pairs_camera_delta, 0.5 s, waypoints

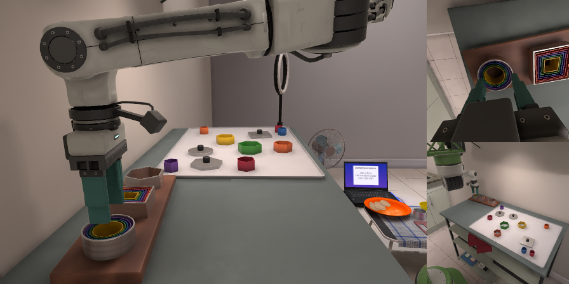R -163 97 461, 3 97 25, 2 -25 97, 52. Base. Camera 289, -3 -97 -25

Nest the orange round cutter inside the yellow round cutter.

position x=+27 y=-64 z=+189 rotation rx=+0.1 ry=-0.1 rz=+0.0 | base forward=+0 left=+0 turn_left=+0.0
